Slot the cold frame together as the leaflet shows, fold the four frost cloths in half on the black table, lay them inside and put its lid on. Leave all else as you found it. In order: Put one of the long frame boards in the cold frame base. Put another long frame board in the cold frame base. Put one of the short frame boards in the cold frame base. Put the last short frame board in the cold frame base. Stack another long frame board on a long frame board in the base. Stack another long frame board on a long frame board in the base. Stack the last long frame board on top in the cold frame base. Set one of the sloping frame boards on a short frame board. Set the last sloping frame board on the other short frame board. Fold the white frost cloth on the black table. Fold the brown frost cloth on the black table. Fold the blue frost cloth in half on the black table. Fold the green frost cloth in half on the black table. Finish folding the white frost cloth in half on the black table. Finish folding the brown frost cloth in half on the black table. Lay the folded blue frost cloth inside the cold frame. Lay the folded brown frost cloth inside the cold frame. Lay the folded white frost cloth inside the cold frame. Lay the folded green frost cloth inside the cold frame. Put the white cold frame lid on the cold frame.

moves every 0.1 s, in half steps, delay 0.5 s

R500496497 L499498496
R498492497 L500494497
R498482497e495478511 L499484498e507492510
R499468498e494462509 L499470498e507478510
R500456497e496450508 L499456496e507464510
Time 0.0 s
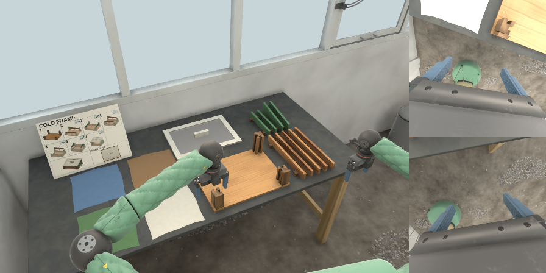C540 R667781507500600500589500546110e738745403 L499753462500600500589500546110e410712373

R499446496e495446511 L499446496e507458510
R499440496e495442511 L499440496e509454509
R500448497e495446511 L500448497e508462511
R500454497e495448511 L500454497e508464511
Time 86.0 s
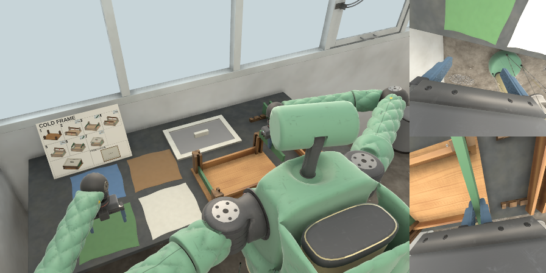C540 R577776556501600500592500538011e700699540 L402756428501600500592500538110e401699301

R502504499
R503512500
R503518500
R503520498
R503520498
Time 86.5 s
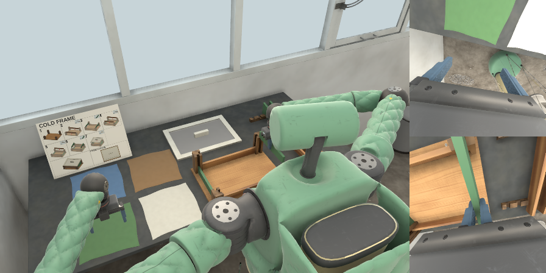C540 R577777555501600500592500538011e700700540 L402756428501600500592499538110e401699301

R503516498
R502508499
hold
hold
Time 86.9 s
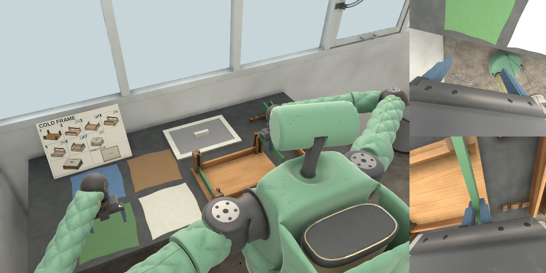C540 R577781556501600500592500538011e699701540 L402756428501600500592500538110e401699301

hold
R502502499
R503506498
R504508499
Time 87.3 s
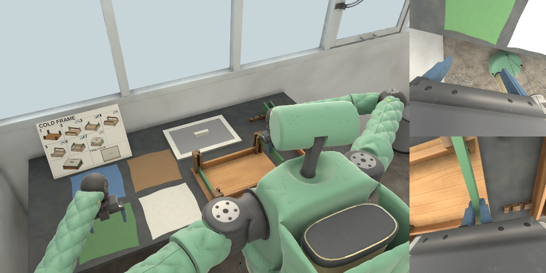C540 R577783556501600500592500538011e699702541 L402756428501600500592499538110e401699301

R503508500
R502508499
R502508499e492500506
Re492494506
hold
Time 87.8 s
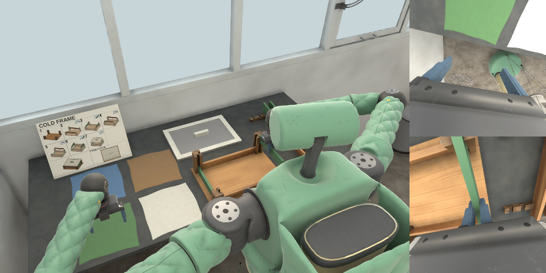C540 R577785555501600500592500538011e699703541 L402756428501600500592499538110e401699301

hold
hold
R503508498
R503520498
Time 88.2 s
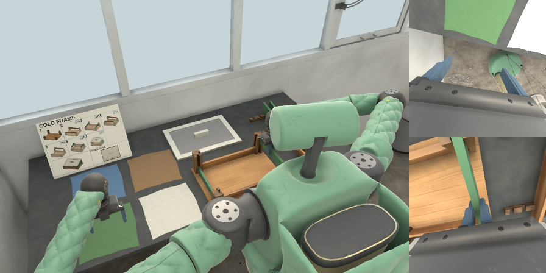C540 R577786555501600500592500538011e699703541 L402756428501600500592499538110e401699301

R503530500
R503532500
R503532498
R503534498
R502534499
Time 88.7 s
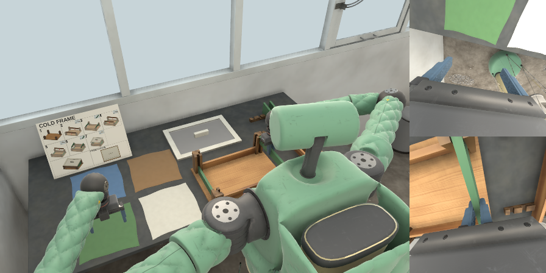C540 R577788555500600500592500538011e698703541 L402756428501600500592499538110e401698301

R502534499
R503532500
R504532499
R504528499
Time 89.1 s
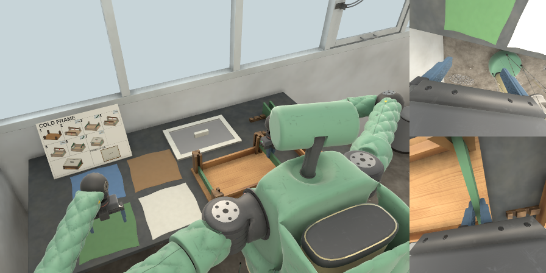C540 R577794555501600500592500538011e697706542 L402756428501600500592499538110e401698301

R503522500
R502516499
R503512498e492500506
R503506498
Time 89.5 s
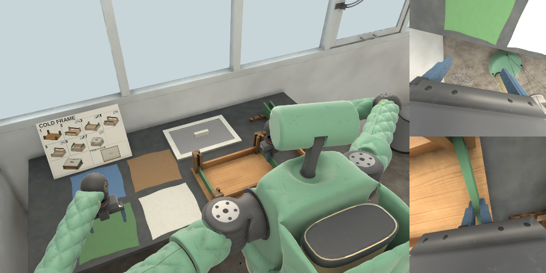C540 R577801556501600500592500538011e696709542 L402756428501600500592499538110e401698301

hold
hold
R502502499500500500519
R502500499
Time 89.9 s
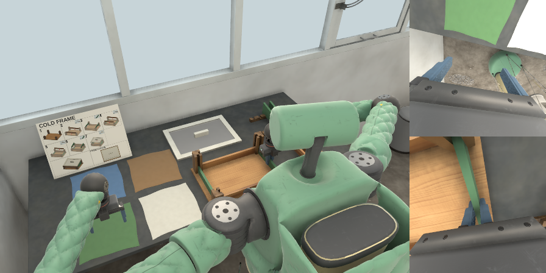C540 R577806556500600500592500538011e696711542 L402756428501600500592500538110e401698301

hold
R502498499
hold
hold
hold
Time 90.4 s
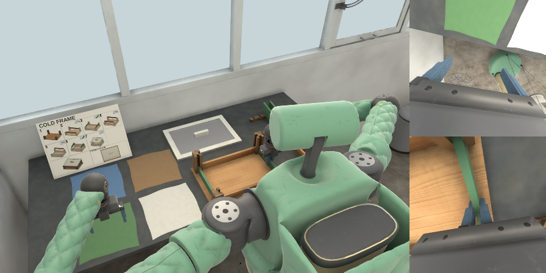C540 R577806555500600500592500538011e695710542 L402756428501600500592500538110e401698301

hold
hold
hold
R503486500
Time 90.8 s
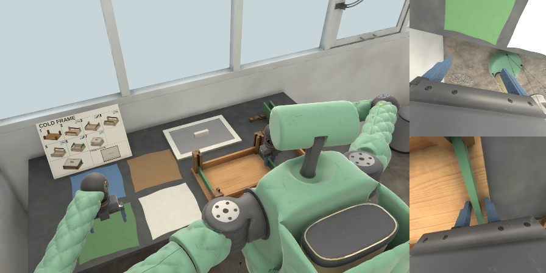C540 R577806555501600500592500538030e695710543 L402756428501600500592500538110e401698301

R502468499
R502446499
R506428501
R517416507e519468489
R534416513e532466479
R559438527e547474466
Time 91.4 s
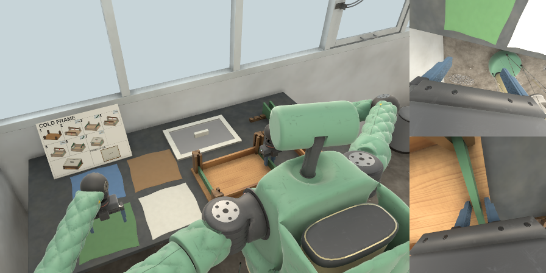C540 R577804556500600500592500538030e696709542 L402756428501600500592500538110e401698301

R581468537e560486454
R593490544e560494449
R597498546e559498448
R597498546e554498449
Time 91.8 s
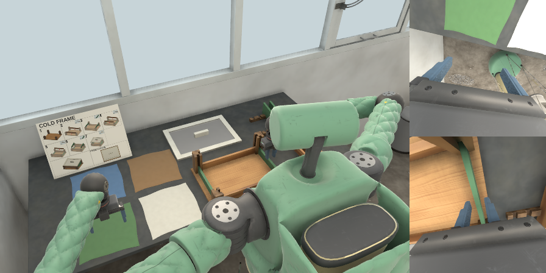C540 R579790556500600500592500538030e701703539 L402756428501600500592499538110e401699301

R595500542e550502449
R595504542e548498450
R588512540
R568538532
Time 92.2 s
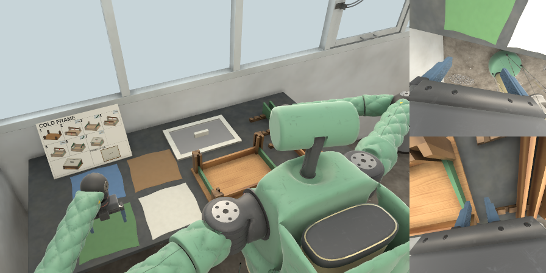C540 R595784564500600500592500538030e715701528 L402756428501600500592499538110e401698301

R540562518
R517566507
R505556504
R499546498
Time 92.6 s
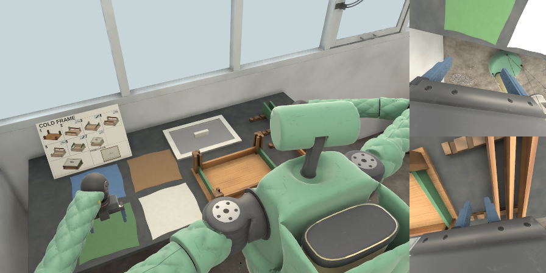C540 R615784573500600500592500538030e725701516 L402756428501600500592500538110e401698301

R500540497
R502532496
R502526496
R502514499
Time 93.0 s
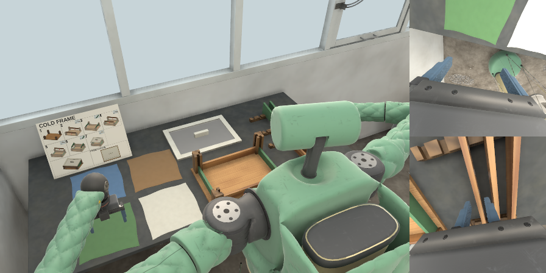C540 R622796577500600499592500538030e725704516 L402756428501600500592500538110e401698302

hold
hold
R500498497500500500470
hold
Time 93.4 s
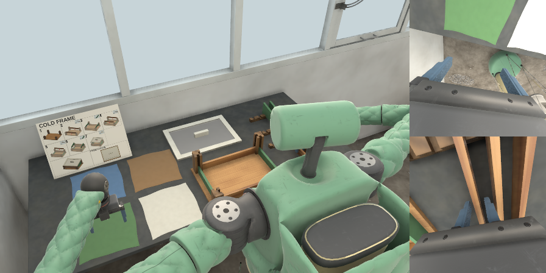C540 R622805577501600500592500538030e724706517 L402756428501600500593500538110e401698301

hold
hold
hold
hold
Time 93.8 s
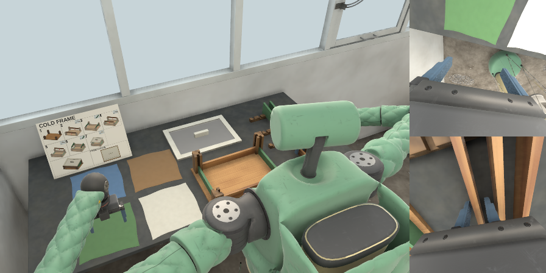C540 R622806577501600500592500538030e724706517 L402756428501600500592500538110e401698301

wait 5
R499496498
hold
hold
R502498499
R502496499
R502484499
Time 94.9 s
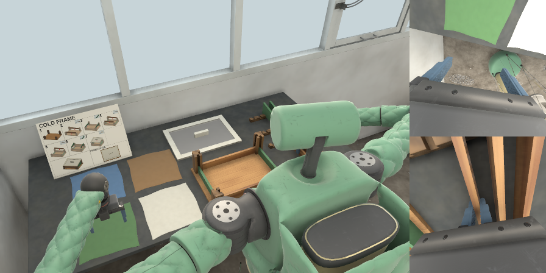C540 R622806577501600500592500538011e724706518 L402756428501600500592500538110e401698301

R502470499
R502456499e503486498
R502442499e505480496
R502424499
R499408498
R499398498
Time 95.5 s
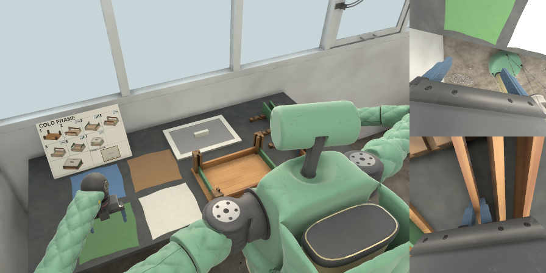C540 R622804577501600500592500538011e724705517 L402756428501600500592500538110e401698301

R499392498
R490396497500496500500
R475406496500488500500
R454434494500478500500e472482533
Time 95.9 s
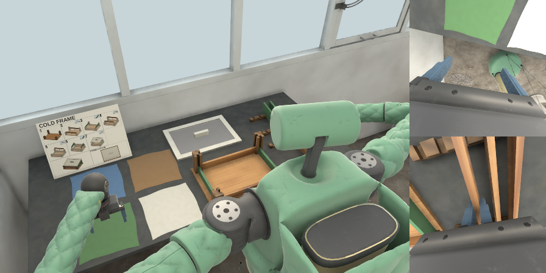C540 R622794577500600500592500538011e726702515 L402756428501600500592500538110e401698301

R433464492500470500500e459484549
R423488489500464500500e446486559
R420496489500462500500
R422498487500464500500
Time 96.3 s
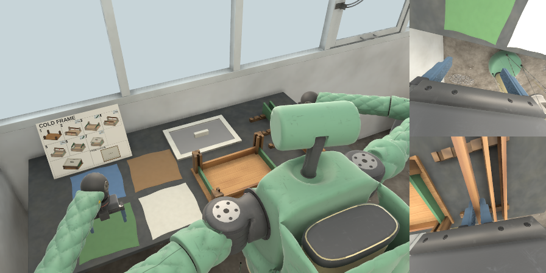C540 R620770577500600500592500540011e728698513 L402756428500600500592500538110e401698301

R422496487500464500500
R425498488500464500500
R423498489500464503500
R423498489500464503500e436492551
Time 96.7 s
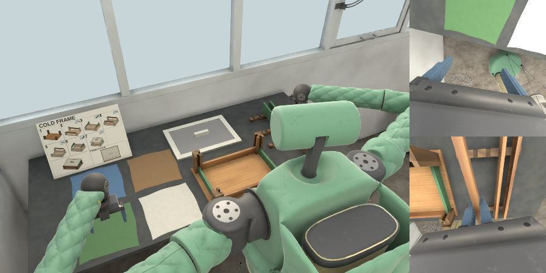C540 R606764575501600500580499560011e719695524 L402756428501600500592500538110e401699302

R423498489500464500500
R423498489500464500500
R423500489500464500500
R423496489501464502500
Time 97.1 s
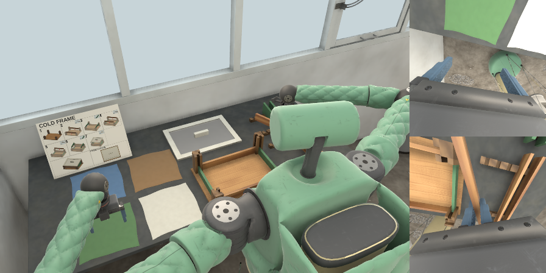C540 R590764573501600500562499578011e707695534 L402756428501600500592500538110e401699301

R424496491501464502500e424494542
R426498489500464500500
R426498489500464500500
R423496489500464500500
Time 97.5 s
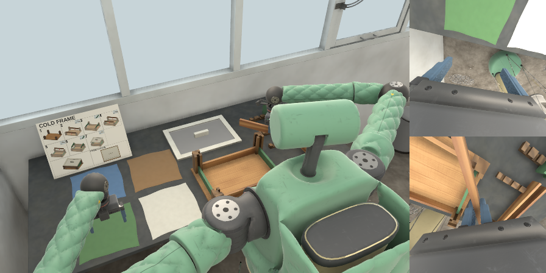C540 R573764572501600500540500592011e693694544 L402756428501600500592499538110e401698301

R423496489501464502500e420500533
R426498489501464502500e418496530
R425498488500464500500
R424496491500464500500
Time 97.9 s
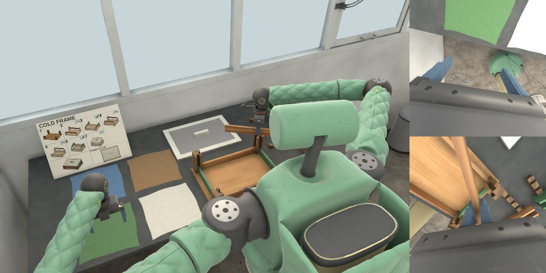C540 R557764570501600500515500599011e679693552 L402756428501600500592500538110e401698301

R426500489498466501500
R437516491498470501500
R454530491501478502500e443516514
R475534496501486502500e457516509
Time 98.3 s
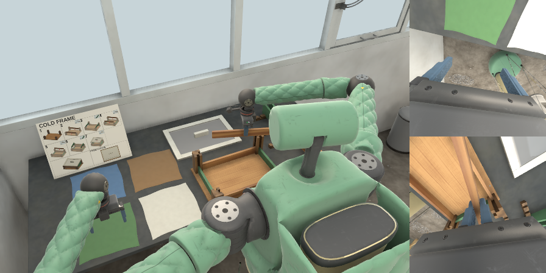C540 R540765568501600500488500599011e663693559 L402756428501600500592500538110e401699301

R493526497
R504516499
hold
R502498499
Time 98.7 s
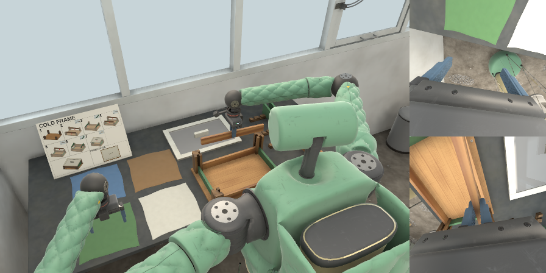C540 R526767567501600500466501594011e650695562 L402756428501600500592499538110e401698301

hold
hold
hold
R504496499
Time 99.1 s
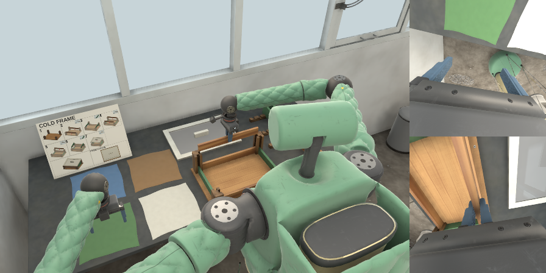C540 R524772566501600500462500592011e648696563 L402756428501600500592500538110e401698301

hold
hold
hold
R503500498
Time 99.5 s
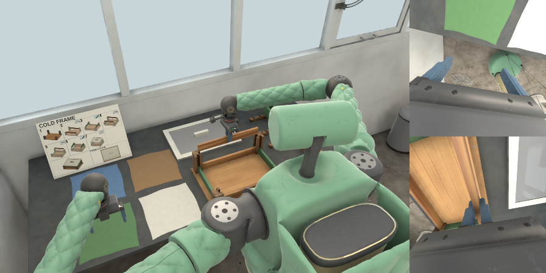C540 R523772566501600500462500592011e648696563 L402756428501600500592499538110e401698301

R503504498
R504506499
R504504499
hold
hold
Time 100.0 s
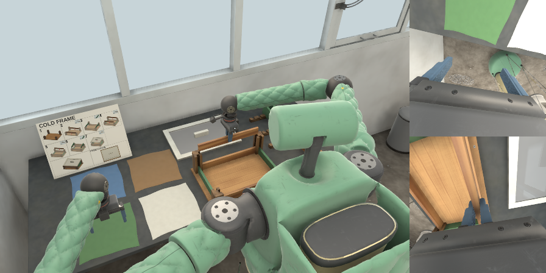C540 R524772566501600500462500593011e648696563 L402756428501600500592500538110e401698301

R502498499
hold
hold
hold
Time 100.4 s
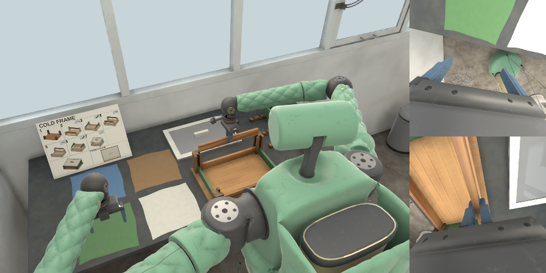C540 R524774566501600500462500593011e648697563 L402756428501600500592500538110e401698301

R503500498
R503504498500498500500
R503508498
R502508499
R502508499
R503508500
hold
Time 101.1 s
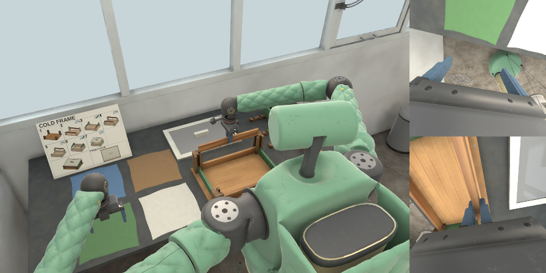C540 R524774566501600500462500592011e648698563 L402756428501600500592500538110e401698301

hold
hold
R502498499502500499500
R502500499
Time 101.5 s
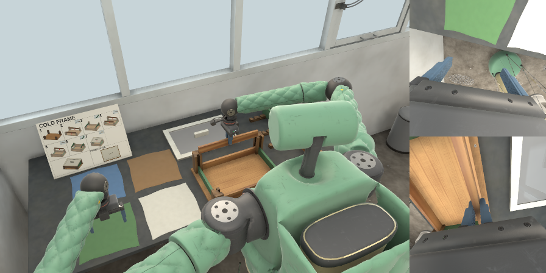C540 R524777566500600500461500592012e648699563 L402756428501600500592500538110e401698301

R502508499
R502518499
R502528499
R503534498
R503536498e487518502
R502536499e487516502
